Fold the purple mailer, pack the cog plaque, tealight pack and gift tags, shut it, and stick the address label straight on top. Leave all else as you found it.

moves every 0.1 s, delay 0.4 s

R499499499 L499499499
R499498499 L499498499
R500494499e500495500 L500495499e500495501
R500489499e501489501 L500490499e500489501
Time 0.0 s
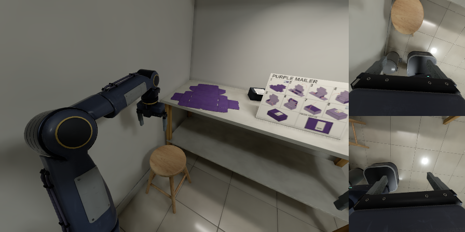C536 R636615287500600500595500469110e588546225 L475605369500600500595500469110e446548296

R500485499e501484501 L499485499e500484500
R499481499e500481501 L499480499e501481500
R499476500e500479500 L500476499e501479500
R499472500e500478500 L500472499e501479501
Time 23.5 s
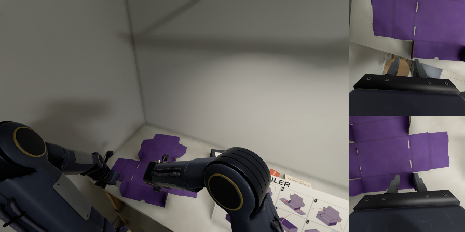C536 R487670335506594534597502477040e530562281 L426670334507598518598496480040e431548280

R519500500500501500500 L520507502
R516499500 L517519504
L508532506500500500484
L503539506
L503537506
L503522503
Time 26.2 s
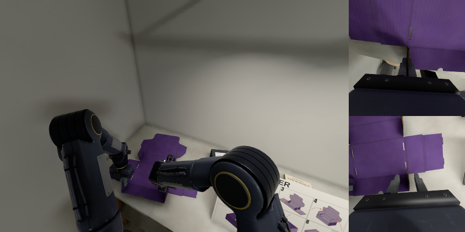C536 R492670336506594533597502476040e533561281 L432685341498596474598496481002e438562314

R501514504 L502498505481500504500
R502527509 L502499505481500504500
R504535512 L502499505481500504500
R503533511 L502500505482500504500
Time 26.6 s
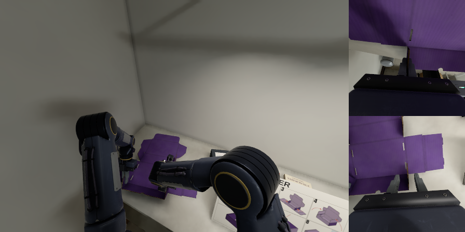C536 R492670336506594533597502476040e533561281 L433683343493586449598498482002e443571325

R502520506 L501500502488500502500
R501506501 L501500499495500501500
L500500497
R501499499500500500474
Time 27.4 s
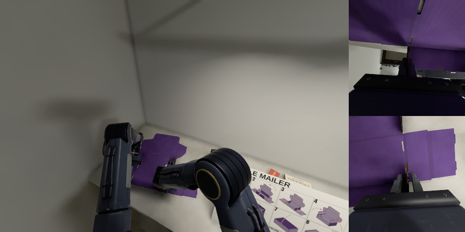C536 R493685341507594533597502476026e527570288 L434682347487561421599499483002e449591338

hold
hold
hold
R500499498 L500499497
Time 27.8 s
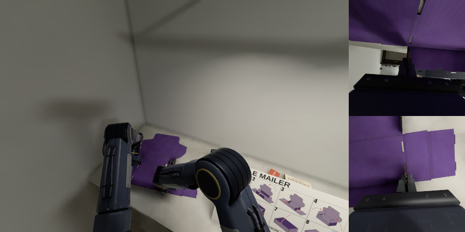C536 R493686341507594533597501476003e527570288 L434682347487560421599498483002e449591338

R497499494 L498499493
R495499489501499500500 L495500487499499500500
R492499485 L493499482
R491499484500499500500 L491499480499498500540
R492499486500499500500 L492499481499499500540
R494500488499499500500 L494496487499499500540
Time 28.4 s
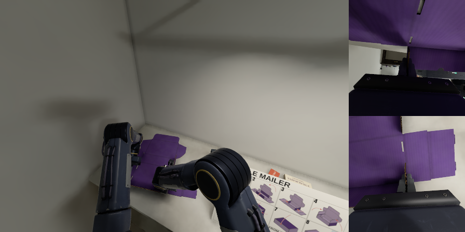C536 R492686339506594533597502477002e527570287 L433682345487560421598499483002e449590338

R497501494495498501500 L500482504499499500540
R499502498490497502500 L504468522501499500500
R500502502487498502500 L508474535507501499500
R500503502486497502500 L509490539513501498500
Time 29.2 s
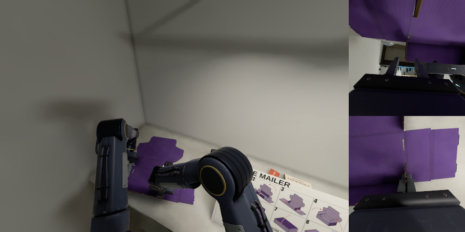C536 R488686334504598521598500482002e529571290 L431673349489565425599498484043e447583334

R500503501487497503500 L505508521511501498500
R500503501488498503500 L503505511506501499500
R500502500493499502500
R500501499 L501499500501500500500
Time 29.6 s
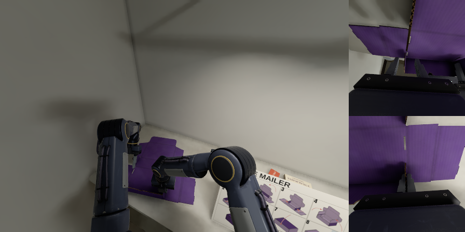C536 R488688335501600501599499486002e538579299 L434678365491582444599500483043e447583334

hold
hold
hold
hold
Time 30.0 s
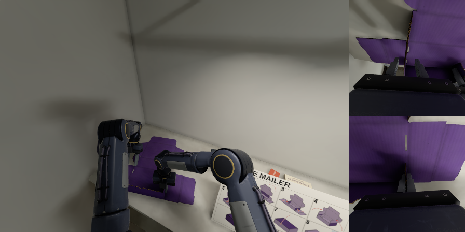C536 R488689335498599488599500489002e542586304 L435680369491586450598500482043e447584334

R501500499
R501501499
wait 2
L503503510
L506507522500501500481
L507509527
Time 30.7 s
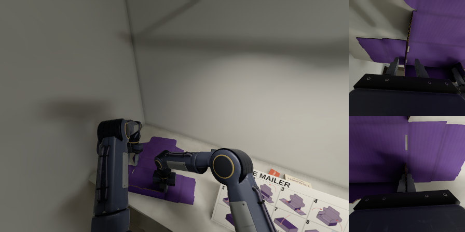C536 R488689335498599488599500489002e542586304 L435680369491586450598500482043e447583334

L507509526
L507508526
L506507524501501500500
R500500499 L504505515
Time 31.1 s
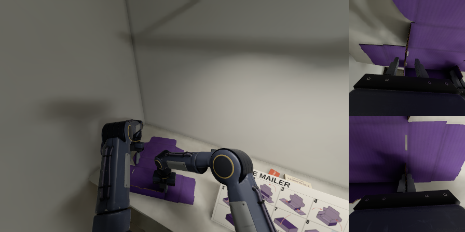C536 R488689335498599488599500489002e542587304 L436682375491586450598500481043e448588337

hold
hold
L500498498500500500476
hold
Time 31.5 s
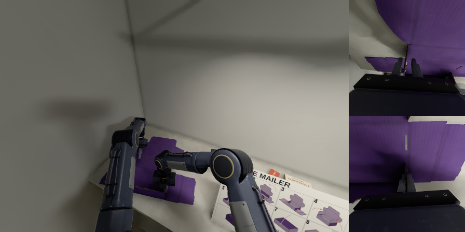C536 R488689335498599488599500489002e542587304 L439685386491586451598500480024e451602343

hold
L501499499
hold
hold
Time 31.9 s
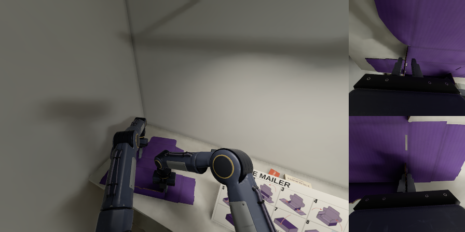C536 R488689335498599488599500489002e542587304 L439686387491586450598500480024e451605343

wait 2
L500499498502500500500
R500500499 L500496497507500499500
R499500498 L499494495514500497500
R498500498500501500500 L499493494517500496500
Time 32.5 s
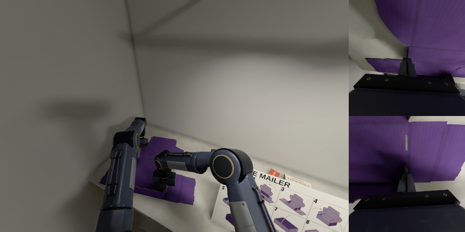C536 R488689335498599488599500489002e542587304 L439686387490586450598500481002e451605343

R497500497500502500500 L499493493518500496500
R496500497500502500500 L499493493518500496500
R495500497500502500500 L499493493518501495500
R494500497500503500500 L500494493518501495500
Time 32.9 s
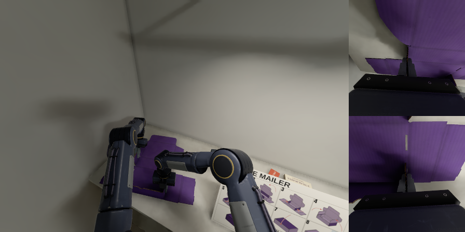C536 R488689335498599488599500489002e541587304 L438685386492591459598500480002e449595340

R494500498500504500500 L500494493518501495500
R494500498500504500500 L500495493517501494500
R493500498500504500500 L499495493517502494500
R492500498501504500500 L499496492517502494500
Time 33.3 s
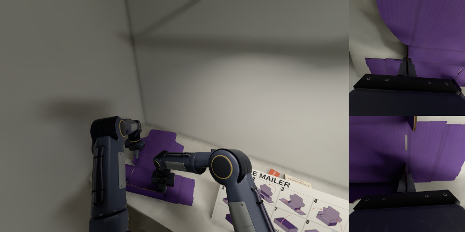C536 R486689335498599488599500486002e540587304 L438682384496599484598501479002e445577330

R493500498501503500500 L499496492517502494500
R493500498501503500500 L499498492516502493500
R493500498501504500500 L498498492516503493500
R494500499501504500500 L498499492517503493500
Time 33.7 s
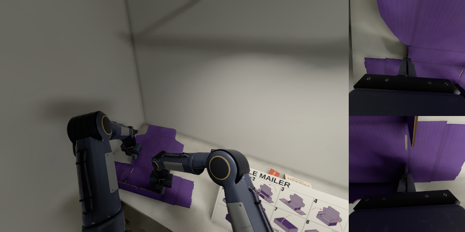C536 R484689334497599487598500482002e539587304 L437680381501599511597501476002e439566319

R495500499501503500500 L498500492517503493500
R495500500501503500500 L498500492516503493500
R496500500 L498501493515504493500
R497500500501502500500 L498502493515504493500
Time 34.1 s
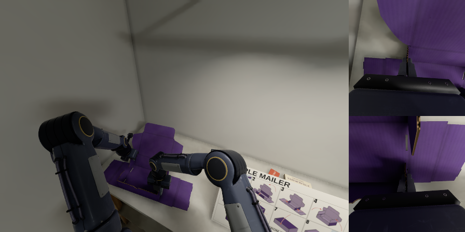C536 R481689333497599487598500478002e537587304 L435679379508593535596501473002e430563310

L498502492516503492500
L497503492517503492500
R499500501 L497503493517503493500
L497504493517502493500
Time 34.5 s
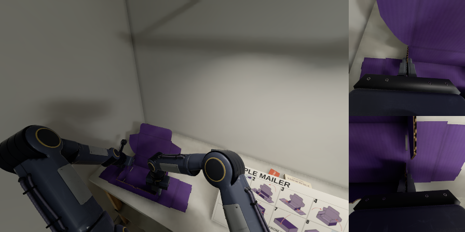C536 R480689332497599487597500475002e536587303 L434679377517581556595501470002e411568300

L497504493517501493500
L497506494512500495500
R500500500501501500524 L498508497506500497500
hold
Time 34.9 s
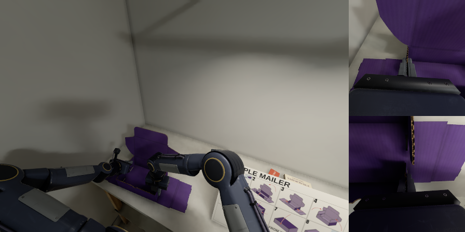C536 R479689332497599488597500474002e536587303 L433680374526563573594500466002e389588284

R500500500500500500500 L499507499
hold
hold
hold
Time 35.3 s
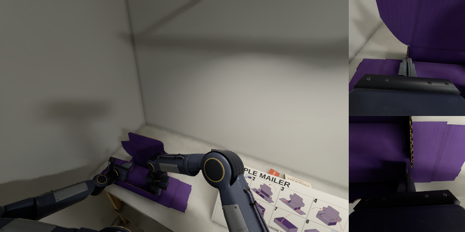C536 R479689333497599488597500474002e535587304 L432682373530549582594500466002e379609271

R500496499 L499507499501500499500
R502478501
R505458502
R516453502501501499500
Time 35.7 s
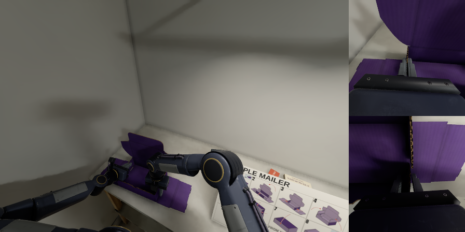C536 R479689333497599488597500474026e535587304 L432682373530548582594500466002e379609270

R528463500501501498500e524474489
R542483497502502497500e529478491
R551501494503503496474e530482492
R555511492503503495500
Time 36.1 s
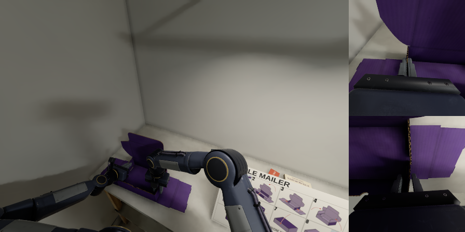C536 R480681333497599488596500474026e537583302 L432682373530548582594500466002e379609270

R555512493503503495500
R556514492503503495500
R552518492503503496500
R536528495502502497500
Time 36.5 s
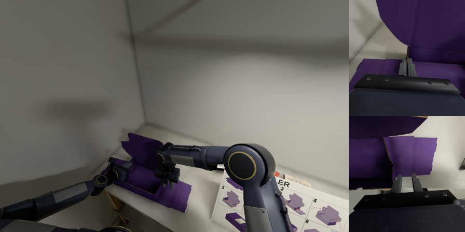C536 R496673333500600492596497471026e548573297 L432682373530548582594500466002e379609270

R518536498
R507530498
R503517499
R501506499
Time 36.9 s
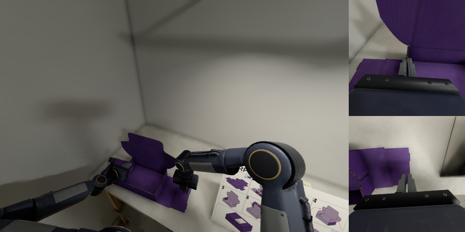C536 R518679330506600496594493467000e558568294 L432682373530548582594500466002e379609270

hold
hold
hold
hold
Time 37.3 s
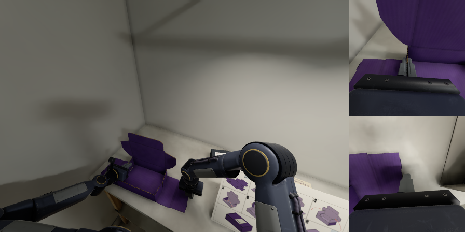C536 R523691329508600496594492466000e557573298 L432682373530548582594500466002e379609270

R500499500
hold
R500499500
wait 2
R500505499
R499509499
R497507500501500501500
R494502502502500502500
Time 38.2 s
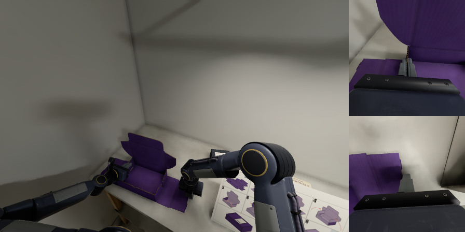C536 R523691330508600497594492466000e556573298 L432682373530548582594500466002e379609270

R492500503501500503500
R491498503501500503500
R490491503500500500500 L500507499
R490483503499500496500
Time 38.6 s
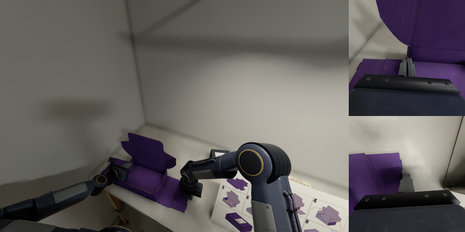C536 R522694330507600497594492466000e555574299 L432682373530548582594500466002e379609270

R489479504498500493500e489497497
R487479504498500493500e486499498
R485481505498500493500
R483482506498499493500
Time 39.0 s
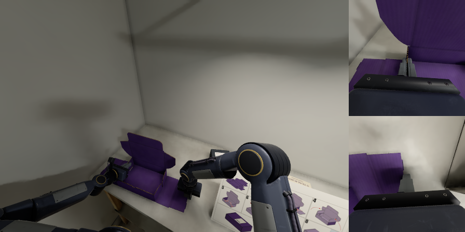C536 R521693330507600497594492466000e555574299 L431682373529548582594500466002e379609270

R481484507498499493500
R480486507498500494500
R479489508498500493500
R482494507499499495500
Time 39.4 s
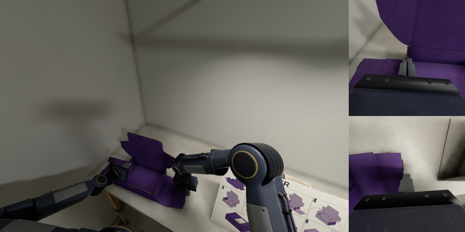C536 R518684331520598492591478466000e549573298 L431682373529548583594501467002e379609271

R491501504502499503500
R501507500505500512500
R505510498506500516500
R504510498507500517500
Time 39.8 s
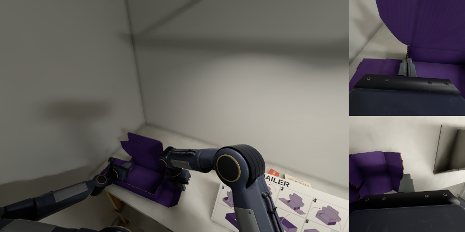C536 R512677334533594487588465467000e539576298 L431682373529548583594501467002e379609271

R501510499507500517500
R500509499507500517500
R499507500506500517500
R499505500506500517500
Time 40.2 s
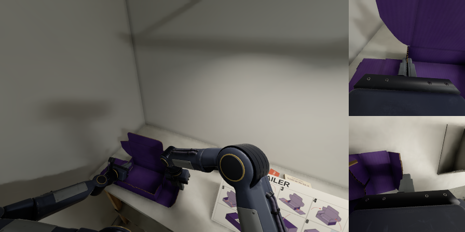C536 R511678334522597491591476466000e544574298 L431682373529548583594500467002e379609271

R498504500506500516500
R498504500506500516500
R497503500506500516500 L502505498
R498502500506500517510 L502503498
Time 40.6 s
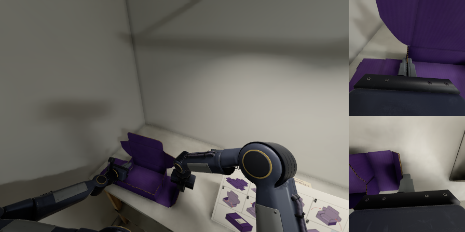C536 R511682334498600501594502466000e556570296 L431682373529548583594500467002e379609270

R498502500506500517500
R497499501506500516528
R492487503506500514500 L501503498
R486475506505500512526
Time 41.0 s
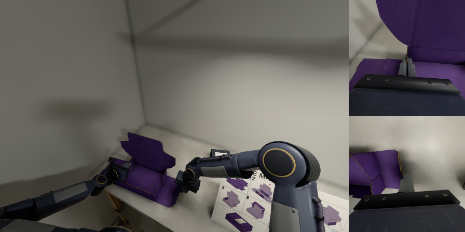C536 R510683334475596509591526467000e568571296 L431682373529548583594500467002e379609270

R480472510505501512500
R475475514505501512514
R471483515504500511500
R468490516504500510500
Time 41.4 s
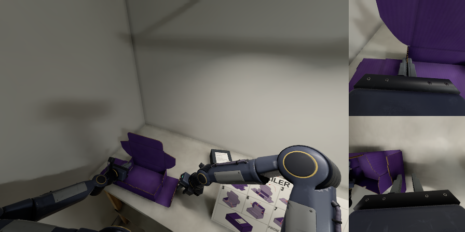C536 R508682335454587516582549470028e582575295 L431682373529549582594500466002e379609270

R469498515503500507500
R469503515502500505500
R470509513e477516517
R473512512500500499500e471511515
